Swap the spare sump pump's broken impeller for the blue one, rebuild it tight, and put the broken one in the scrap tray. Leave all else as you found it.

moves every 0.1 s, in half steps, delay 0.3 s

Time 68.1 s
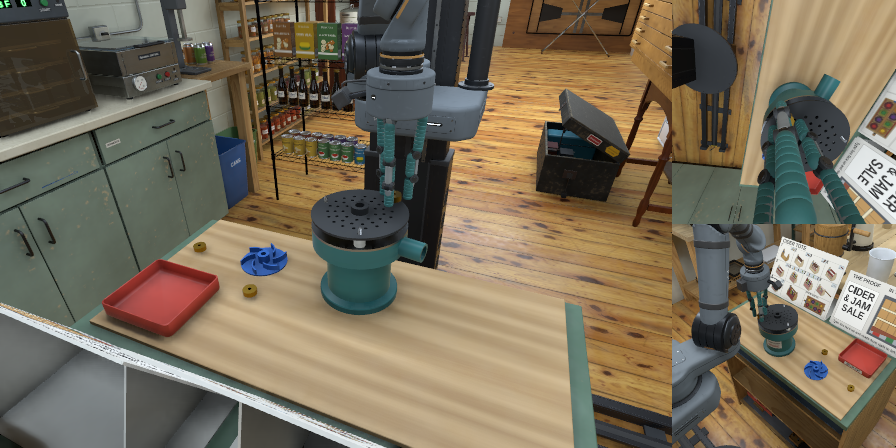C531 R523580407500600500547500412033e520469453

R500500500502618500500
R500500500500618502500
R500500500500618502500
R500500500500618500500
R500500500502620500500
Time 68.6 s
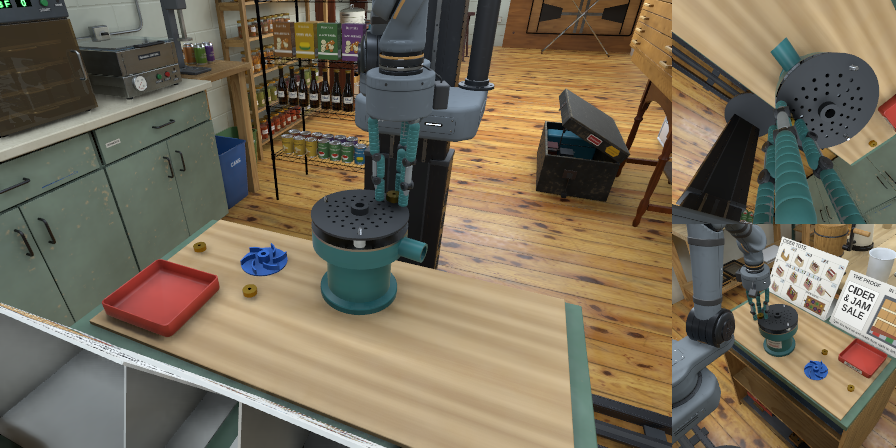C531 R524580407501600500451501413033e525468452

R500500500502620500500
R500500500500618500500
R500500500500618500500
R500500502500620500500
R500500500500620500500
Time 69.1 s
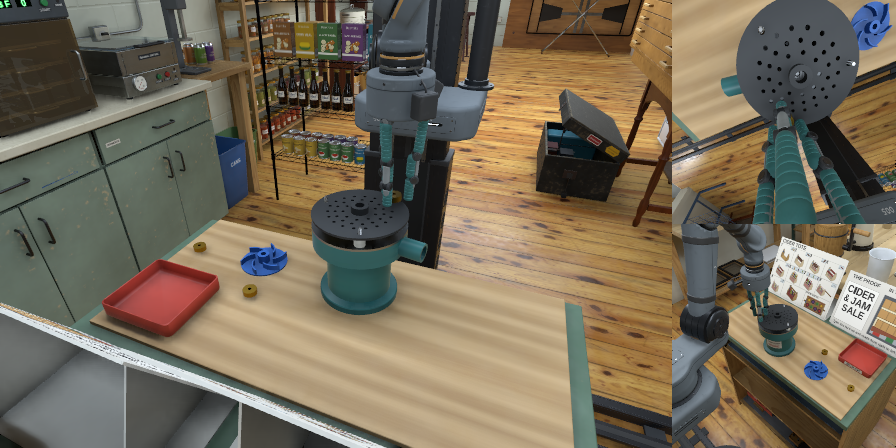C531 R523580407500600500401500516033e529468452

R500500500500618502500
R500500500502618502500
R500500500502610500500
R500500500500570500500
hold
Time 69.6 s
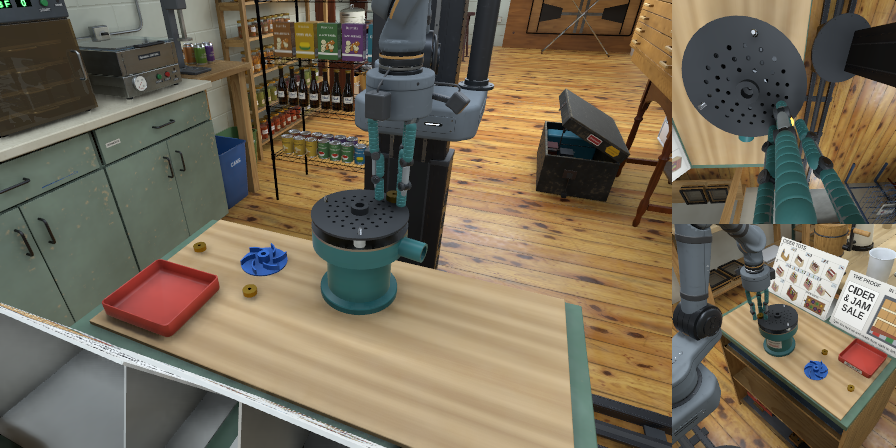C531 R523580407500600500471500596033e533468451

R500500500
hold
hold
hold
R500500500500496500484
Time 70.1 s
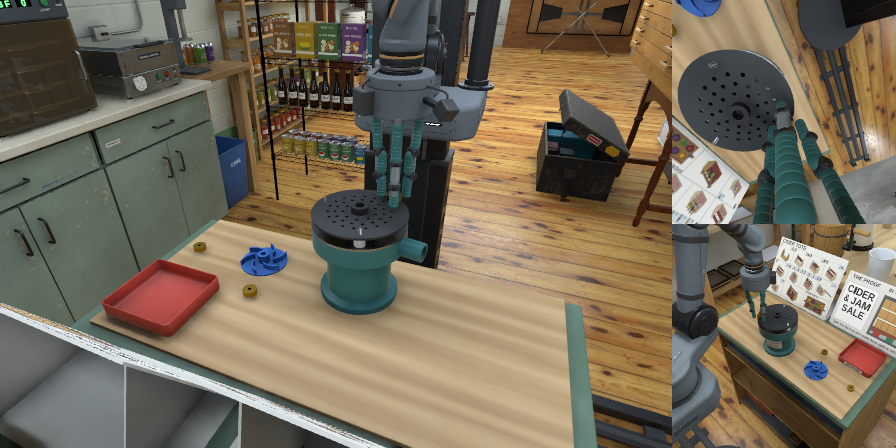C531 R523580407500600500513500599033e535468451

R500500500500486500500
R500500500500446500500
R500500500500406500500
R500500500500386500500
R500498500500380500500
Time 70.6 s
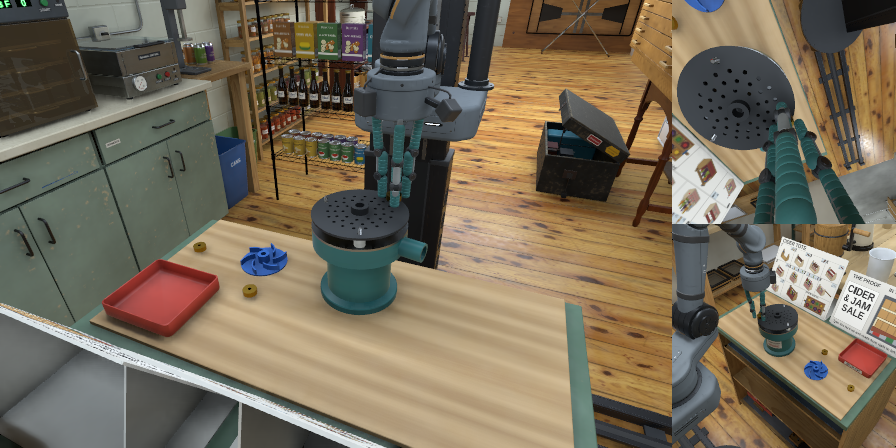C531 R524580407500600500503500600027e535468451

R500498500500380500500
R500498502500382500490
R502498502500382500500
R502498502500380500500
R500498502500380500500
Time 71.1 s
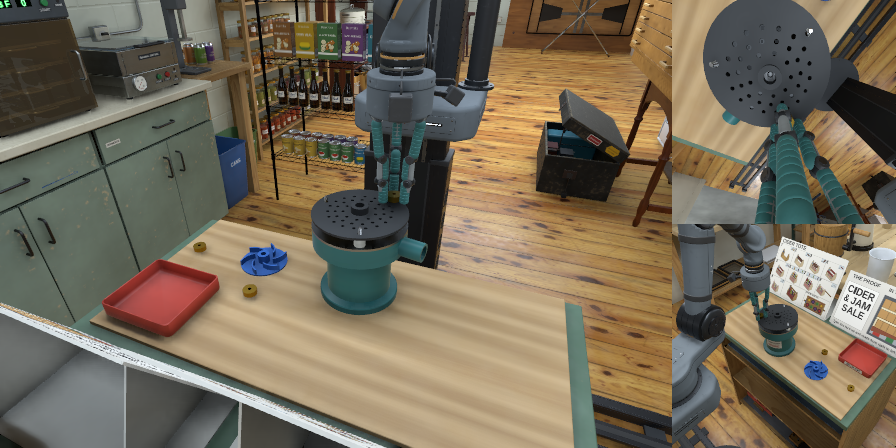C531 R523580407500600500414500551024e531468451

R500498502500382500500
R500496502500382500500
R500496502500380500500
R500496502500380500500
R500496502500382500500
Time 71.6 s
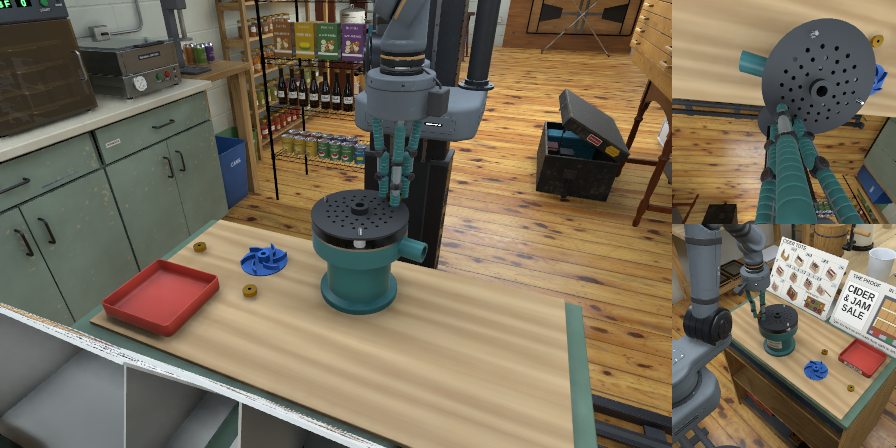C531 R523580407500600500411500455024e527468452

R500496502498382500500
R500496502498382500500
R498496502500382500500
R498496502500380500500
R498494502500380500500
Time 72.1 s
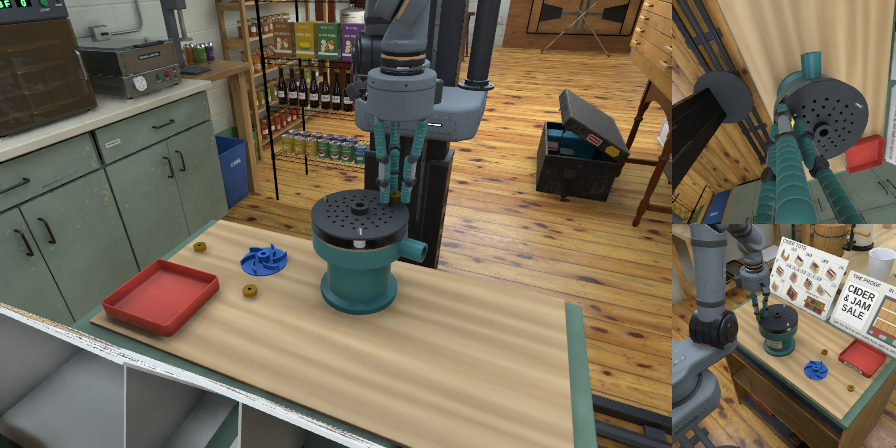C531 R524580407500600500512500401024e523469453

R498494502500390500500
R498494502500432500500
R498494500500474500500
hold
hold
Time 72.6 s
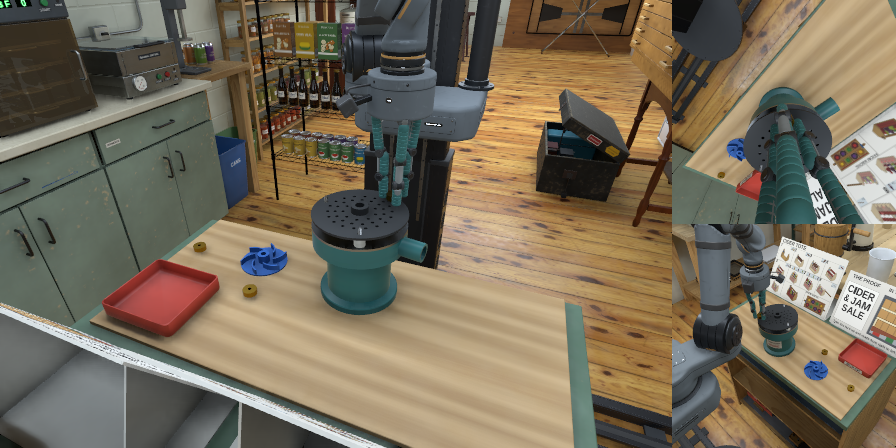C531 R524580407500600500592500461024e520469453

R498496500500506500510
R498498500500516500509
R500500500500554500500
R502502500500596500500
R502502500500616500500
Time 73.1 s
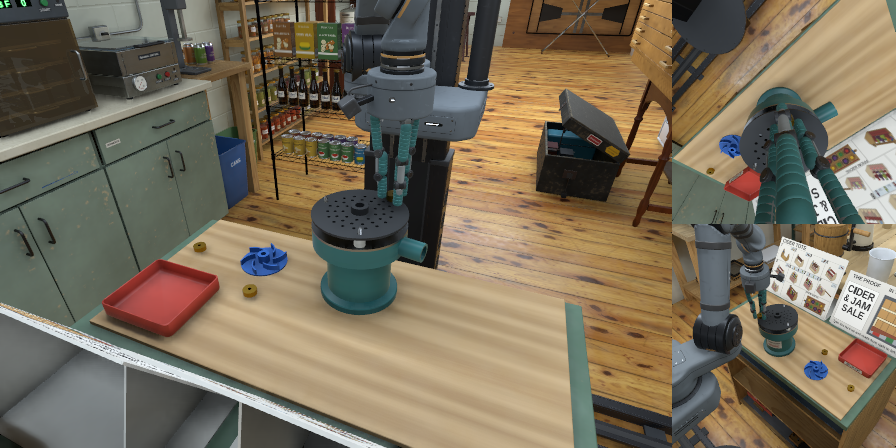C531 R523579407500600500593500463029e519469453

R500500502500618500500
R500500502500618500500
R500500500500618498500
R500500498500620498500
R500500500502620500500
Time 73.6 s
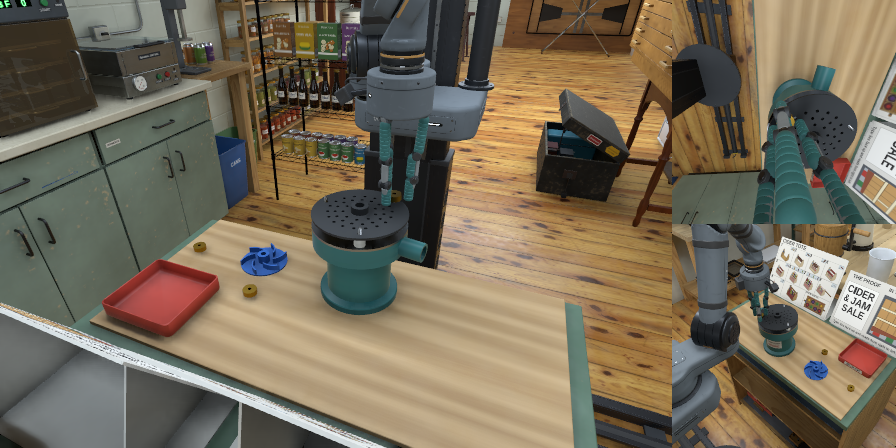C531 R523579407500600500537500407033e521469453

R500500500502618500500
R500500500500618500500e523496496
R500500500500620500500
R502500500502620500500
R500500500502618500500
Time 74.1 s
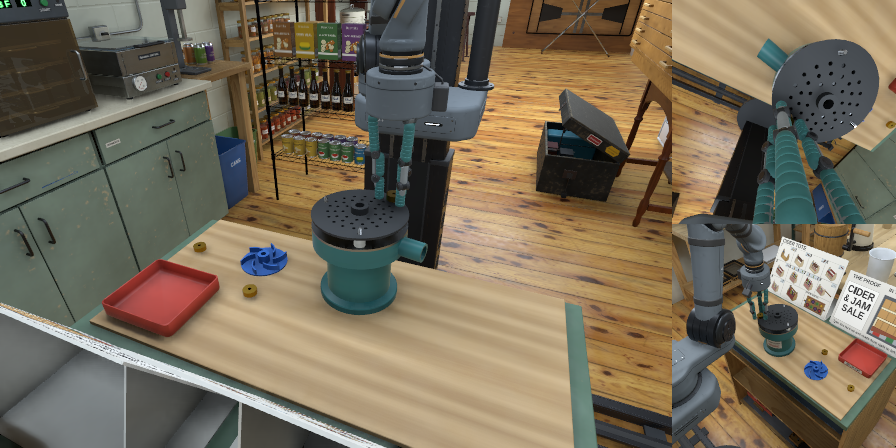C531 R523579407500600500433500425033e524468453

R498500500500618500500
R500500500500618502500
R502500500502618502500
R502500500502618500500
R500500500500620500500
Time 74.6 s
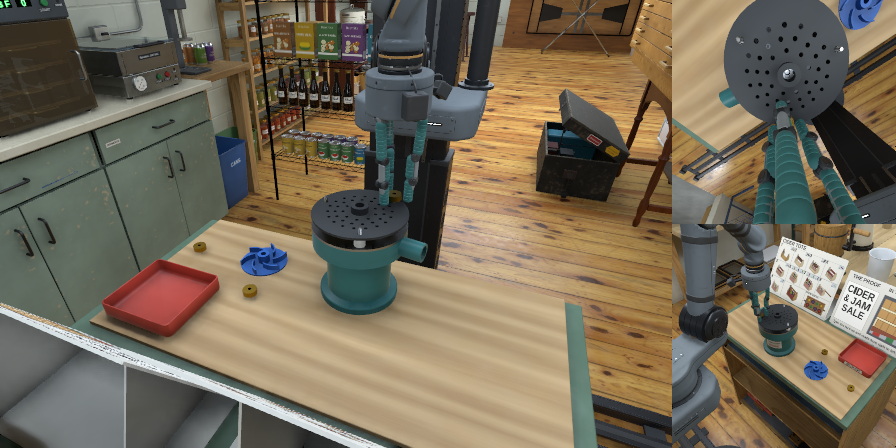C531 R523579407501600500407501538033e529468452

R498500500500620500500
R500500500500610500500
R500500500500568502500
R500500500500524502500
hold
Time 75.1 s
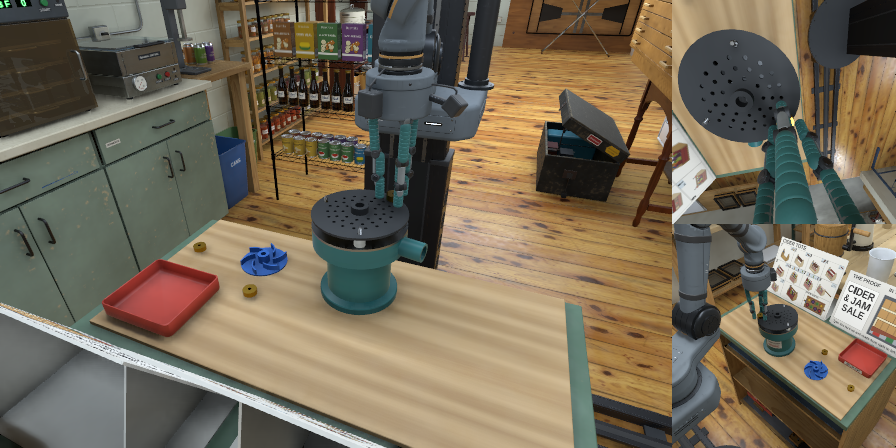C531 R523579407501600500492500600033e534468451

hold
R500500500500496500484
R500500500500486500500
R500500500500446500500
R500500500500404500500
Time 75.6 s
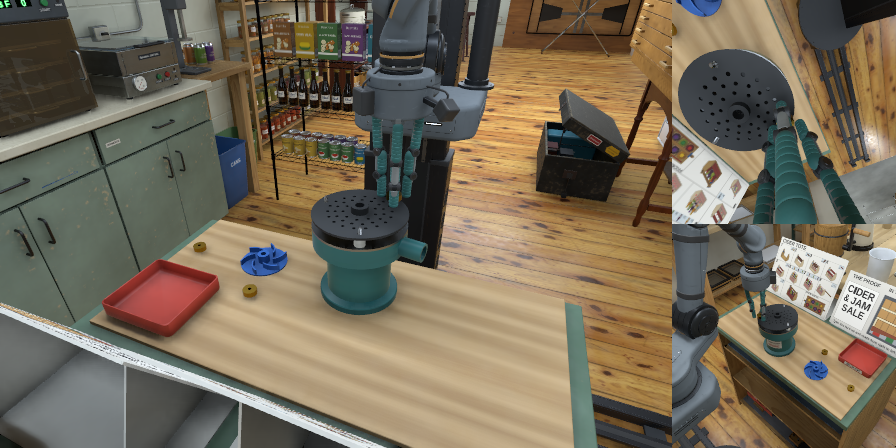C531 R523580407500600500512500599033e535468451

R500500502500384500500
R500500502500382500500
R500498502500380500500
R500498502500380500490
R498498502500382500500
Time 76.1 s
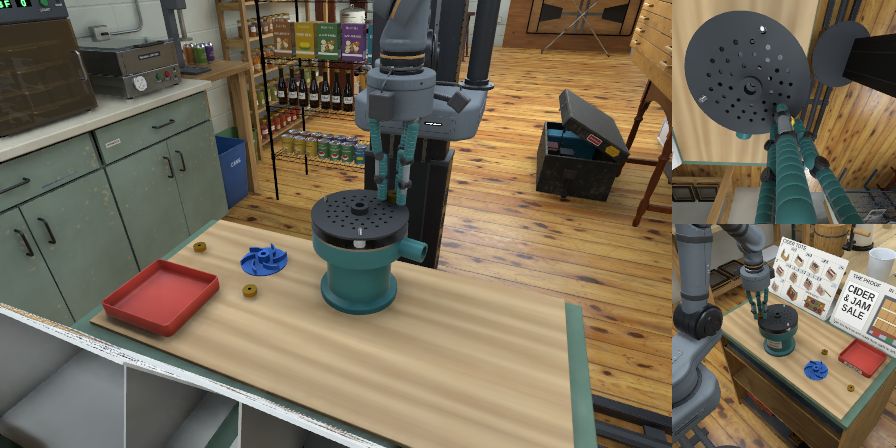C531 R524580407500600500444500583024e533468451

R498498502500382500500
R498498502500380500500
R498498500500380500500
R498498500498382500500
R498498500498382500500
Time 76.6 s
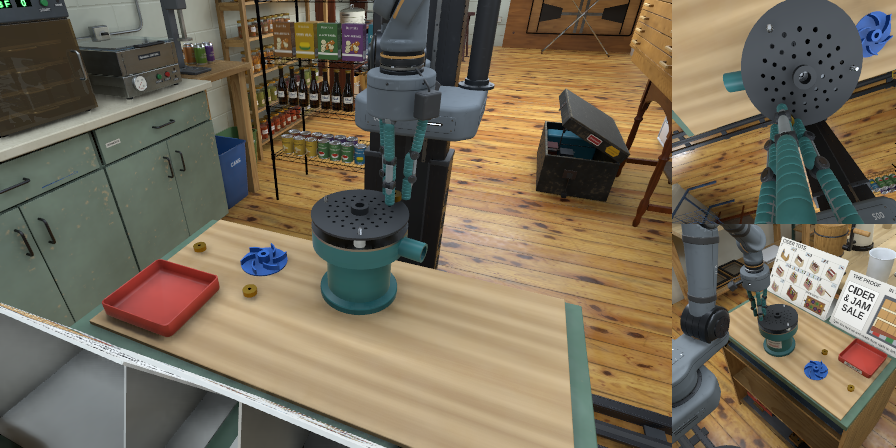C531 R524579407500600500401500486024e528468452

R500496500498382500500
R500496500500380500500
R500496500498380500500
R500496500498382500500
R500496500498382500500
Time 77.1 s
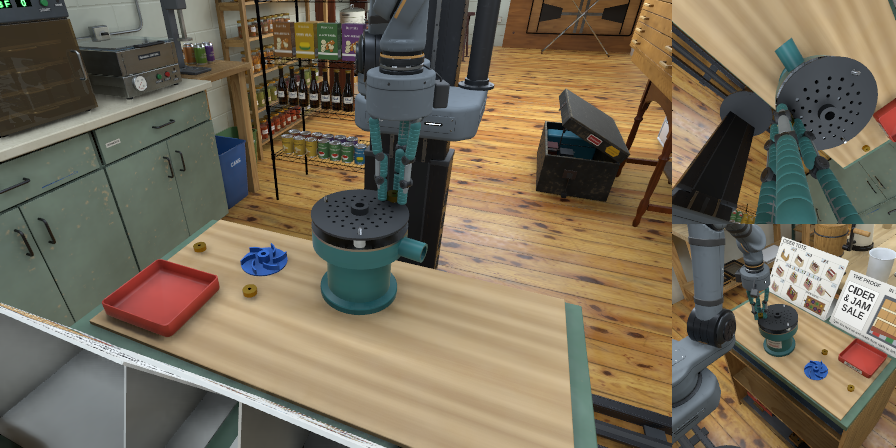C531 R523579407500600500468500405024e524468453

R500496500498380500500
R500496500498380500500
R500496500498390500500
R500496500498430500500
hold
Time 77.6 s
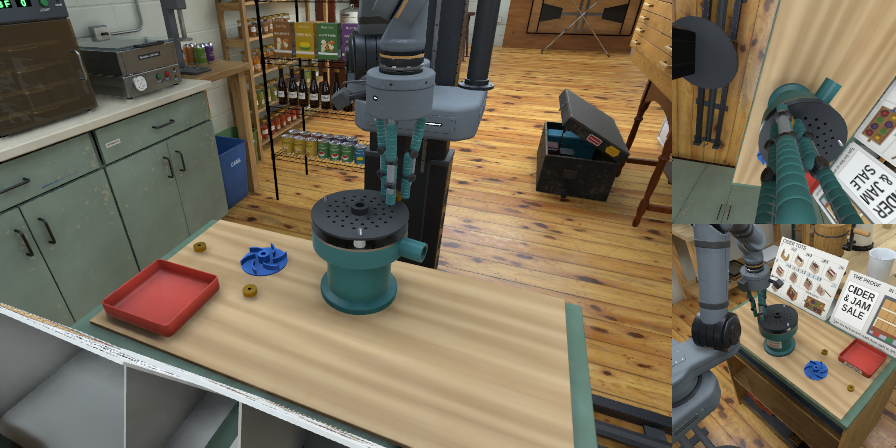C531 R523579407500600500571500430024e521469453

R500500500
hold
R500496500
R500482500500504500500
R496468497500514500500
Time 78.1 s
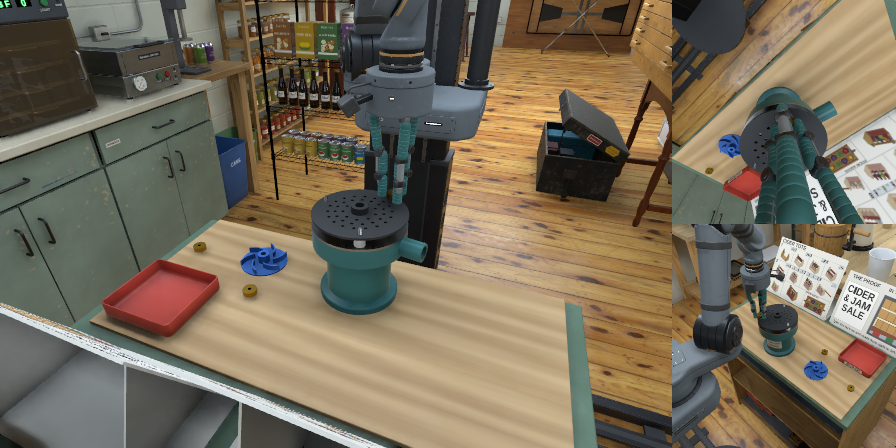C531 R523579407500600500594500465024e519469454

R470466487500548500500
R440472473502582500500
R410486460502600500500
R391496452500606500500
R385500449500610500500
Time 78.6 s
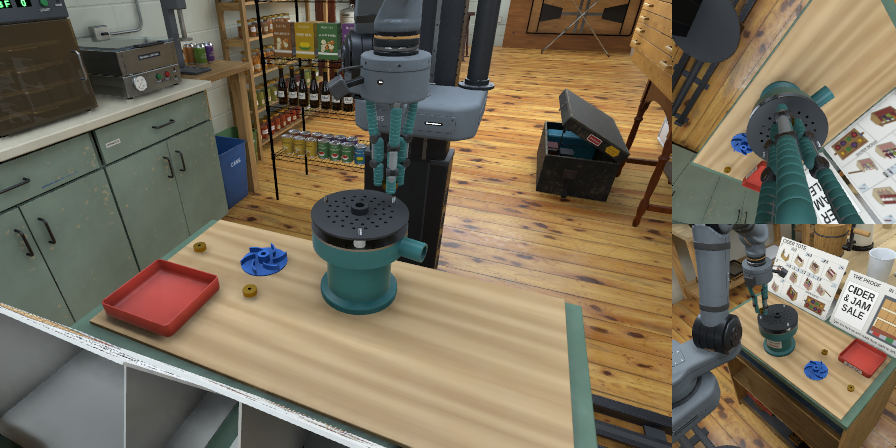C531 R519572405500600499582499443024e518468456

R385502449500610502500
R385508449499610504500
R387518450500610502500
R396544453500608502500
R412574458497608504500
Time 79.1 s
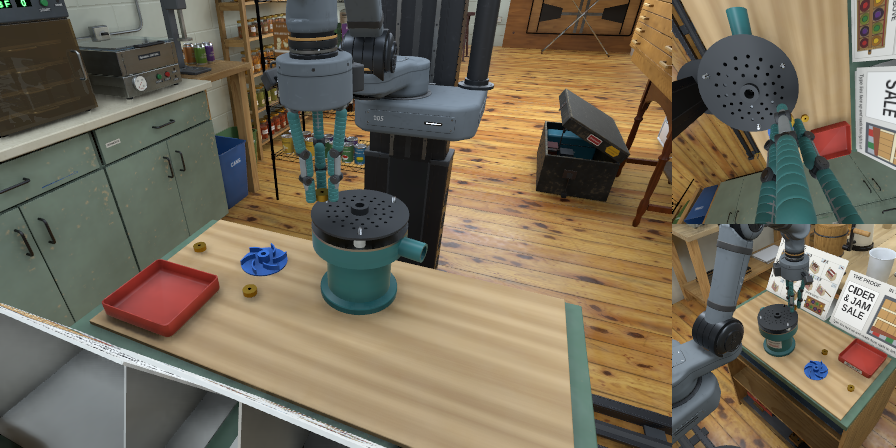C531 R490572392501600501495501400024e507474445

R431596466497610504500
R446608472497610504500
R455616478497608504500
R463616481498608502500
R476610486498610502500
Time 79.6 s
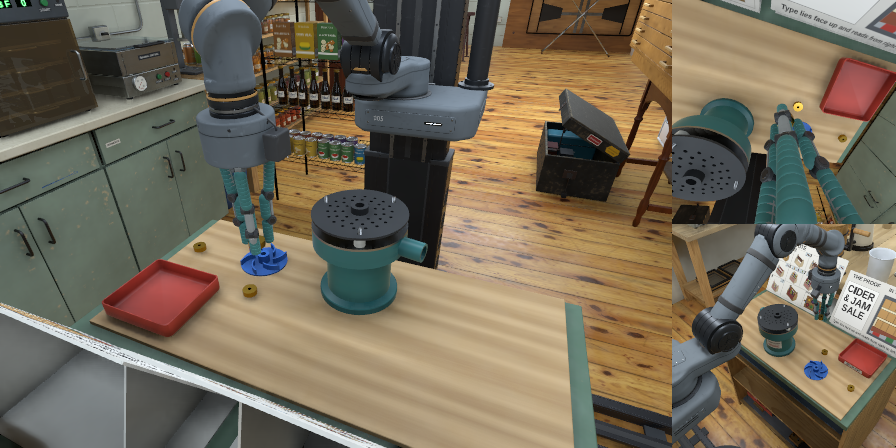C531 R466589382501600501411502454024e492490430

R487598492500610502500
R497574493500608502500
R501550496498602502500
R502524498498564502500
R504508501500522502500
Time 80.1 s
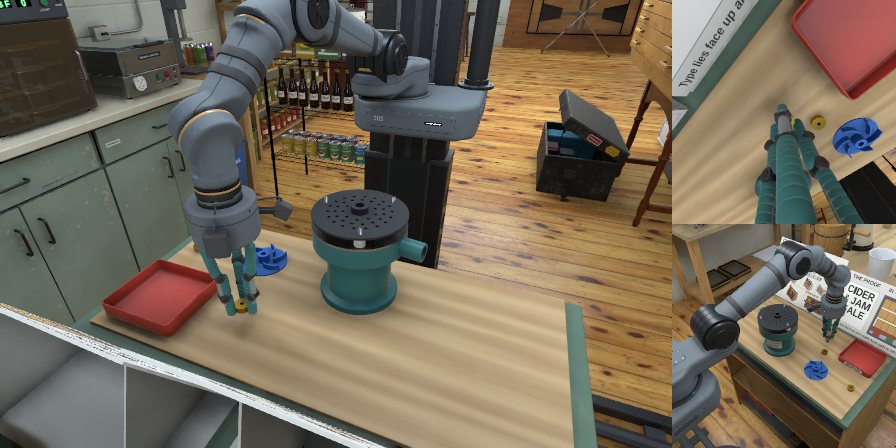C531 R458618379501600501415500552024e485510420

R502504500
hold
R502504500500498500516
hold
hold
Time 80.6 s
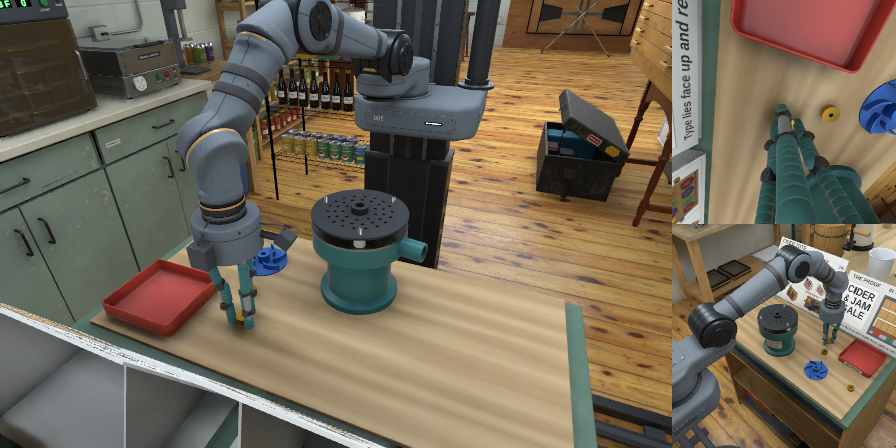C531 R458622378500600500441500581024e486514418

hold
hold
hold
R500498500
R500482500
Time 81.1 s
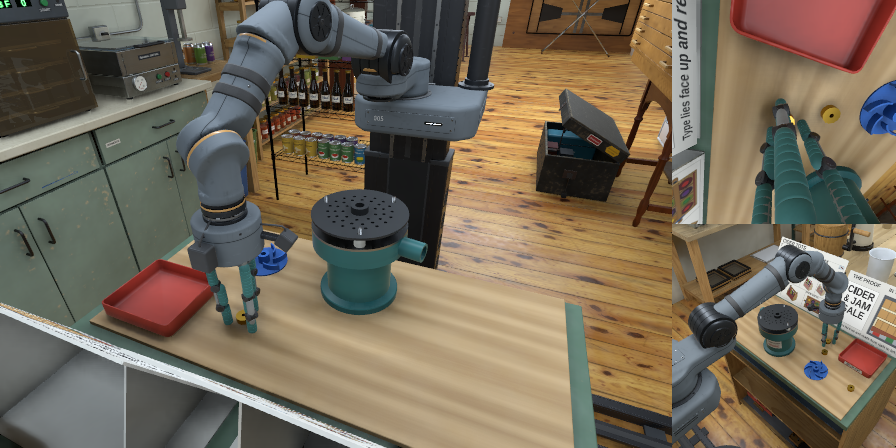C531 R459622378500600500440500580040e486514418

R500458500
R504430503500492500500
R510408504500484498500
R523390508502480498500
R534378514502478500500
R546376518502478500500
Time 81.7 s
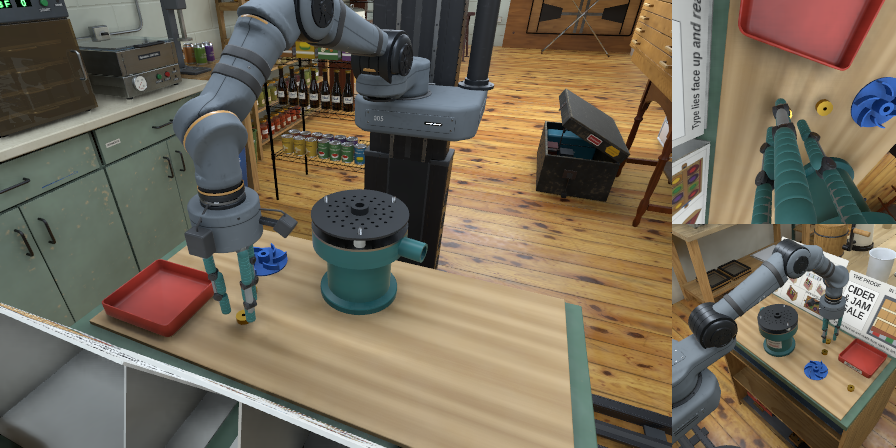C531 R459614379500600499438500579040e487508420

R555380524502478498500
R576400531502480498500
R595426539502480498500
R614458546502478498500
R621484550502478498500
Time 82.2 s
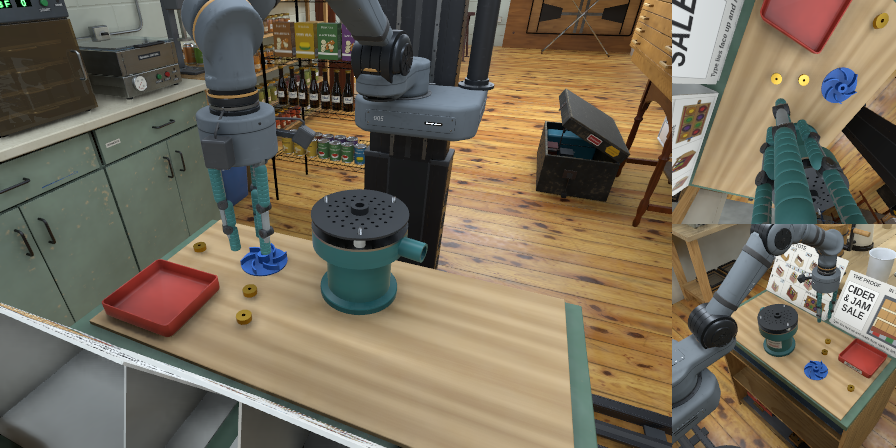C531 R468582382499600499424500565040e497487430

R617498549504480499500
R604502545504480499500
R576508531502478498500e549486523
R547512520502480498500
R523508510502488498500
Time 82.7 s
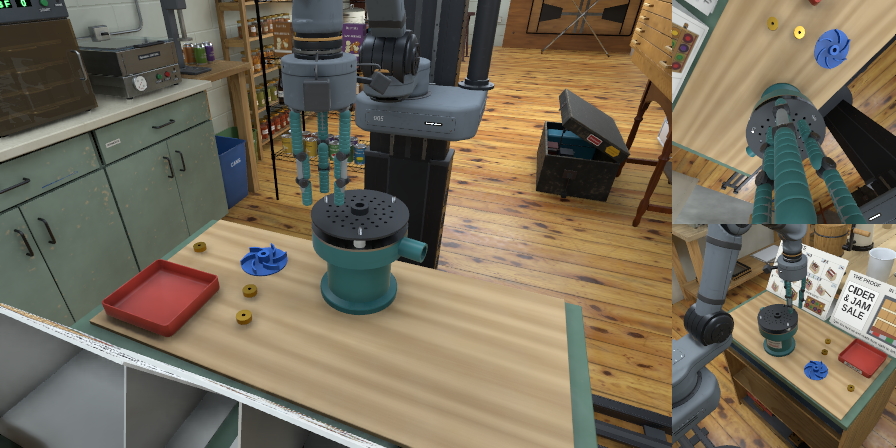C531 R497572394499600499413500550040e516472444

hold
hold
R500520498
R503536496
R502536498
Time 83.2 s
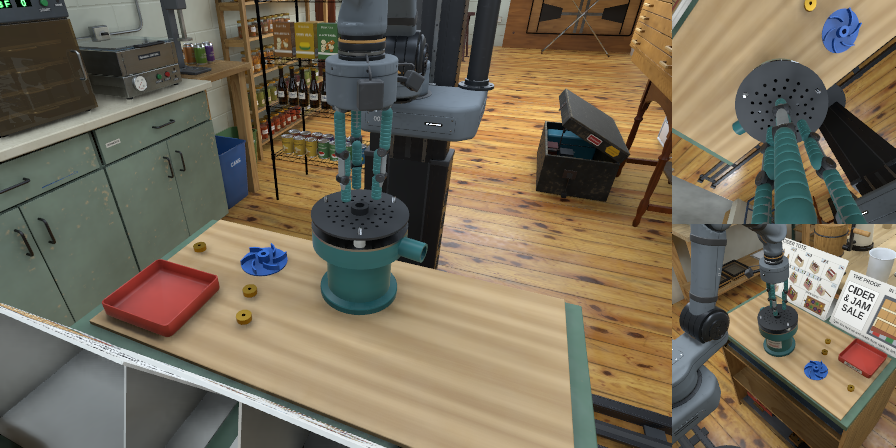C531 R508573399500600500407500538040e524469448

R500524500
hold
hold
R500500500
hold
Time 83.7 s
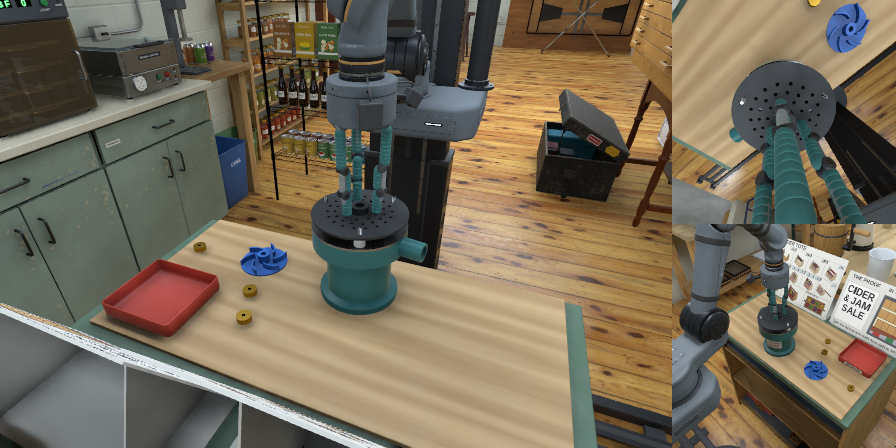C531 R509580399500600500407500538040e523471444

R500500500500500500481
hold
hold
hold
hold
hold
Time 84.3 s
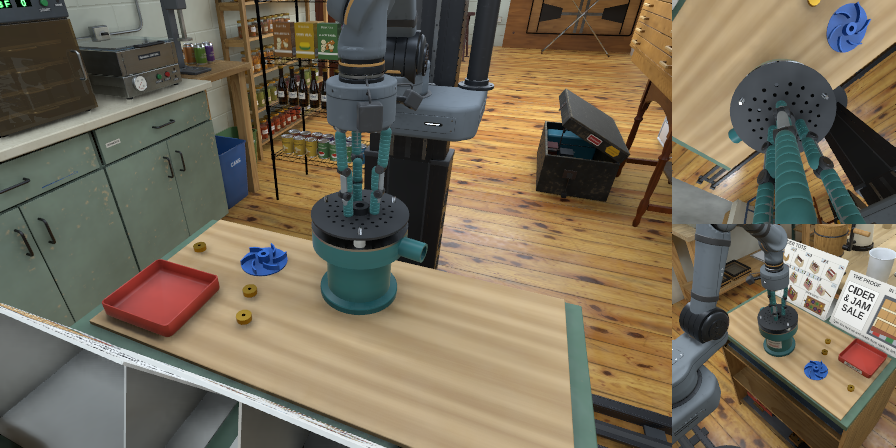C531 R508580399500600500407500538030e523471444

hold
R500500500500500500490
R500496500
R500474500
R505450497
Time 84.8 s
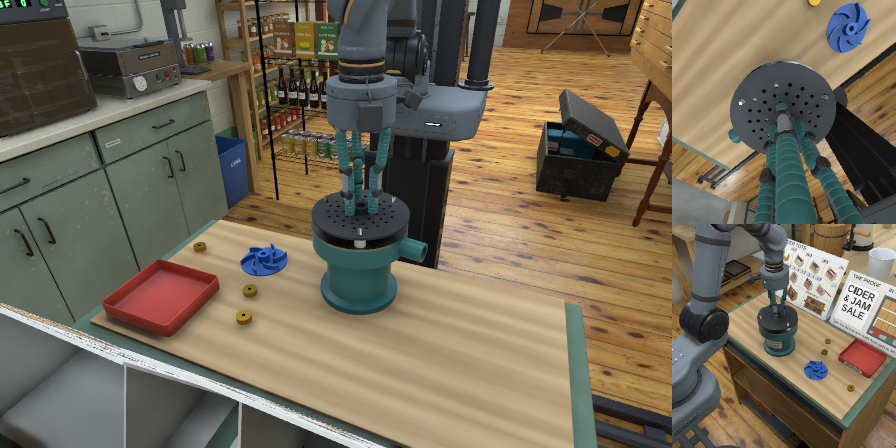C531 R508580399500600500407500538027e523471444

R534452492
R569468486
R602486475
R621496470
R627500469
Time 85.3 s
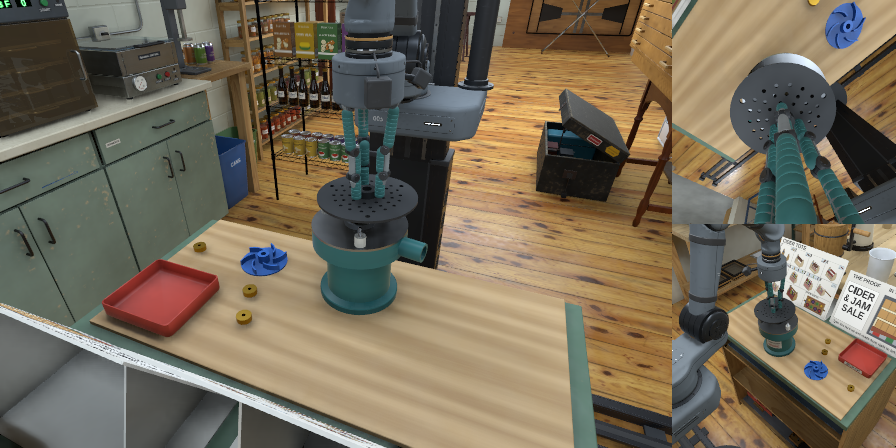C531 R513572398500600500407500538027e525469448

R625504471
R618528474
R606556476
R576588481
R547612488
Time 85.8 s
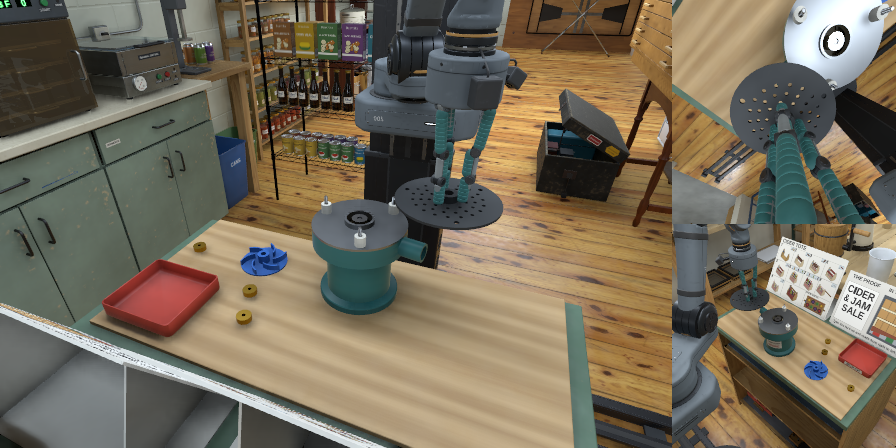C531 R545572390499600500407499538027e542471443

R526626492
R517626495
R511618498
R504606499
R500580500
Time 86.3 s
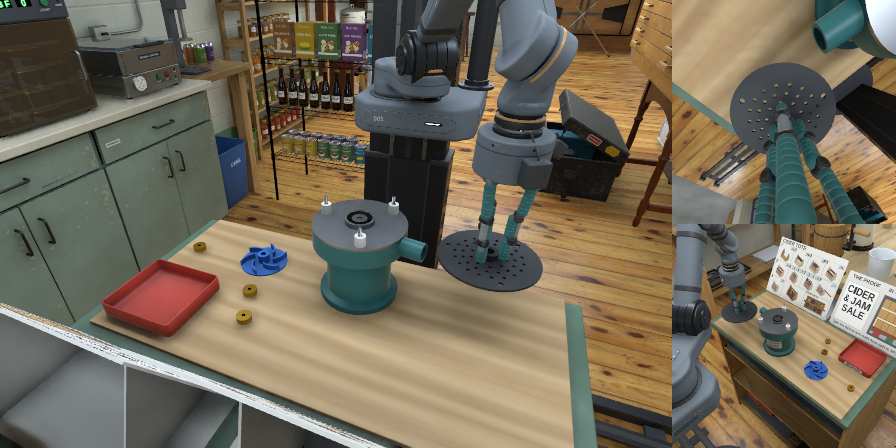C531 R561599386500600501407499538027e554481428

R498552500
R496524501
hold
hold
hold
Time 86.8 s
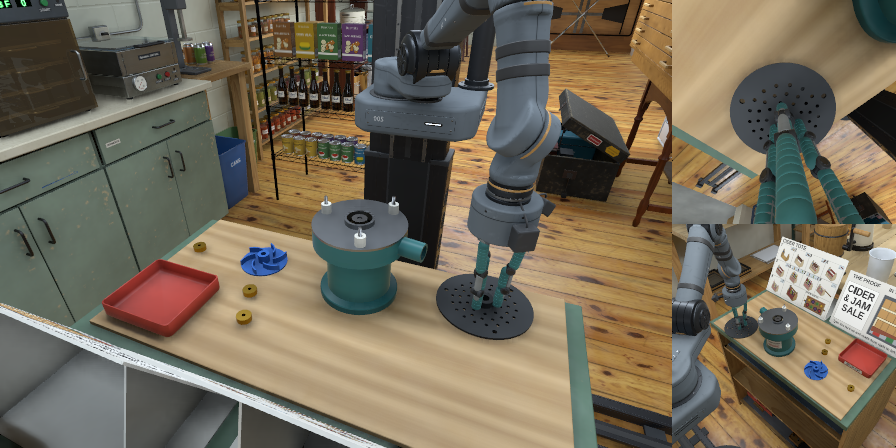C531 R563621386500600500407500538027e558495415

R498504500500500500513
hold
hold
hold
hold
hold
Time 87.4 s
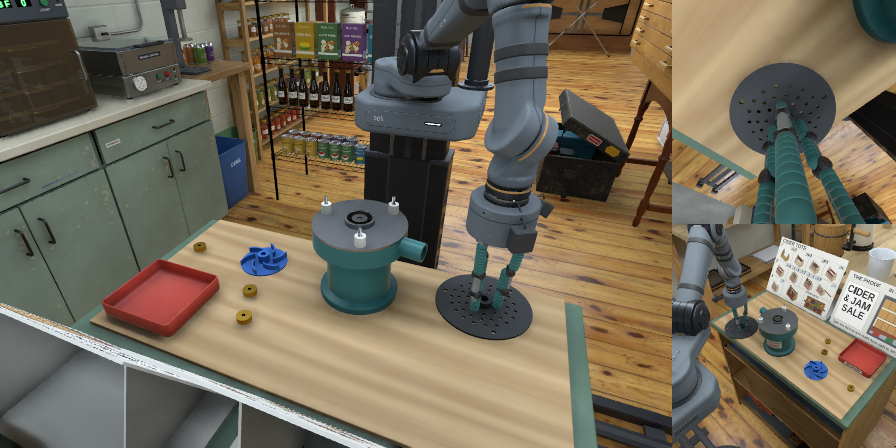C531 R563622386500600500407500538035e558496414

R500490500
R500472500
R496444501
R491418505
R481396507
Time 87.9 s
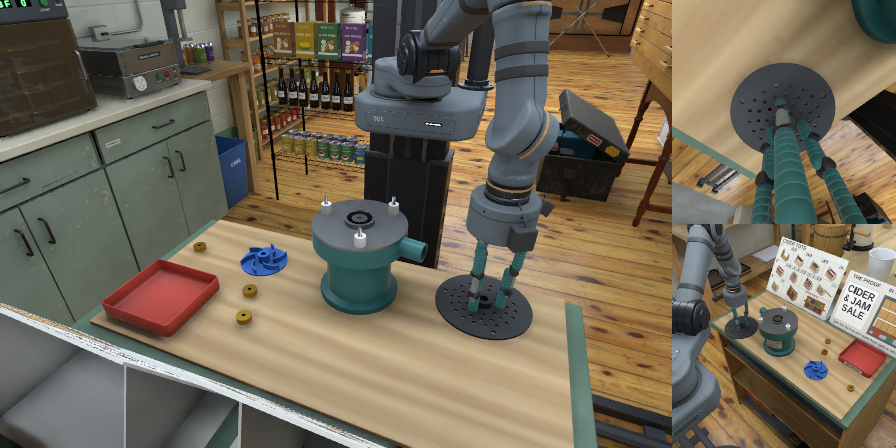C531 R563620386500600500407500538040e558495415

R468382511
R453378514
R444378519
R429392522
R406418528
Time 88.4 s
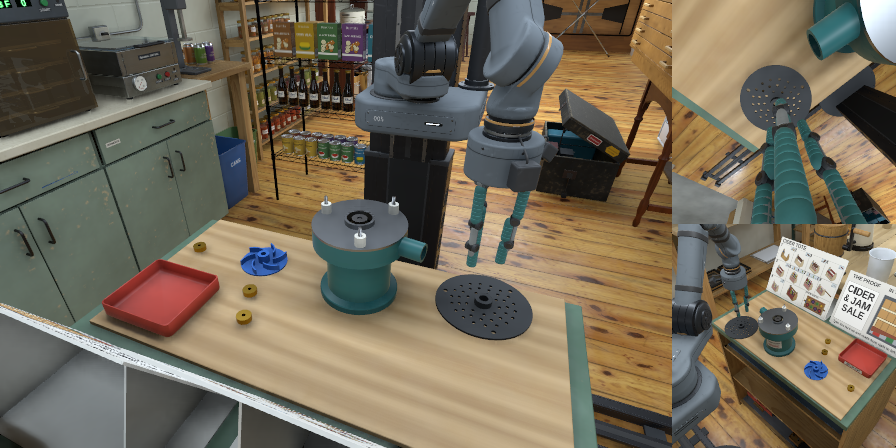C531 R557594388500600499407501538040e552480428

R384448535
R373476541
R369494542
R369500542
R373502539
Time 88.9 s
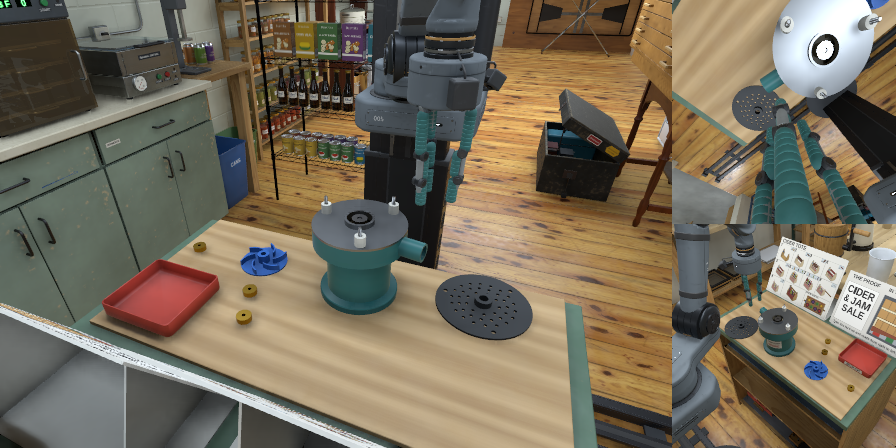C531 R533572395500600499407501538040e538469446

R382502536
R405506530
R438512520
R468512511
hold
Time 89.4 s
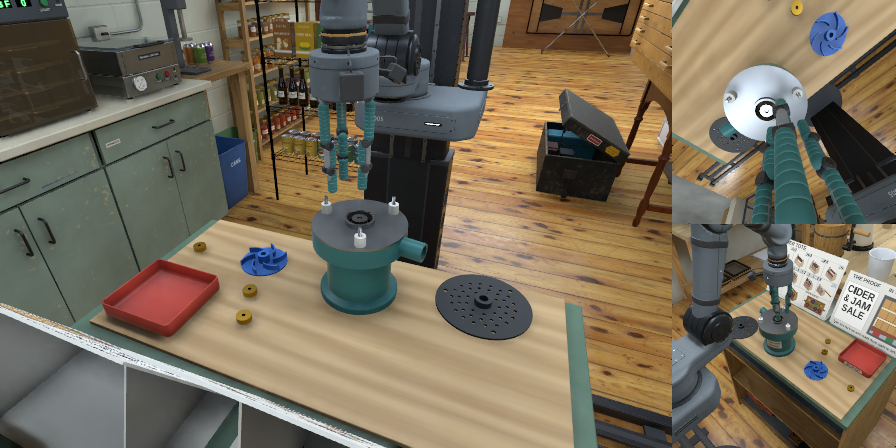C531 R500572406501600500407501538040e520468453

hold
hold
R500500500
R500504500500500500488
R500522500
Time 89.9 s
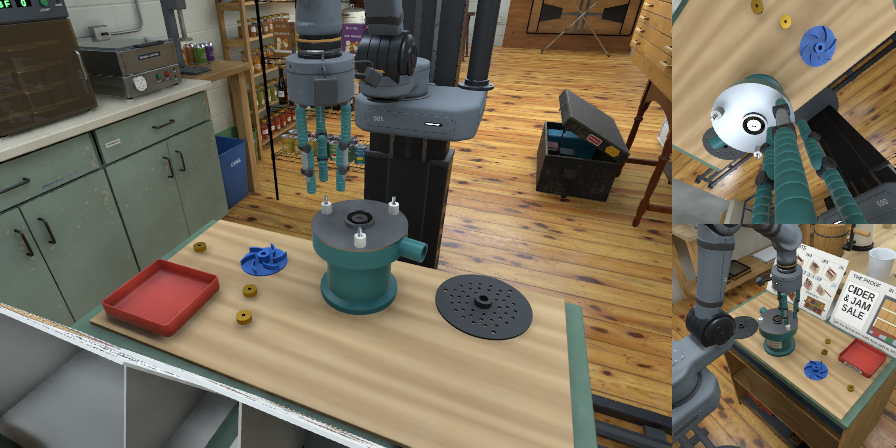C531 R494574408500600500407500538040e515469453

R500540502
R500546502
R500540500
R502530500
R502518500
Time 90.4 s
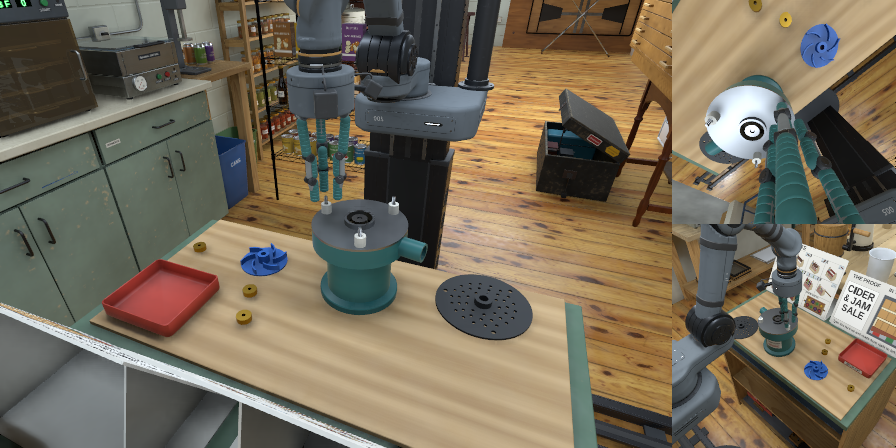C531 R494580408500600500407500538028e514470451

R500508500
R498502500
hold
R500500500
R500500500500500500484
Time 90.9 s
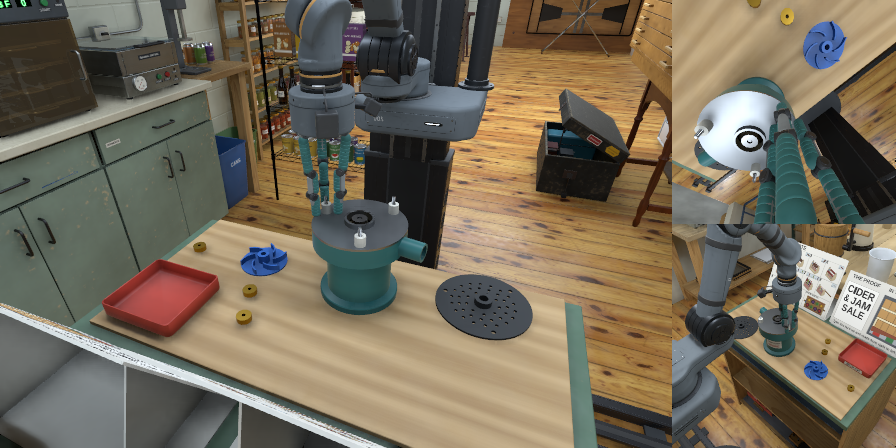C531 R494586408500600500407500538028e513471447

hold
hold
hold
hold
hold
R500498500500500500494
